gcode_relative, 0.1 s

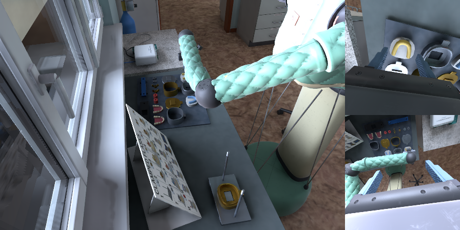R 633 -334 609, 0 0 -100, 0 -100 0, 110. L 541 -375 71, 0 0 -100, 6 100 0, 72. Camera 792 831 882, -9 -72 -69, -99 17 -4

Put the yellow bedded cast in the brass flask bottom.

T2 G91 G1 X1.9 Y0.6 Z-9.5
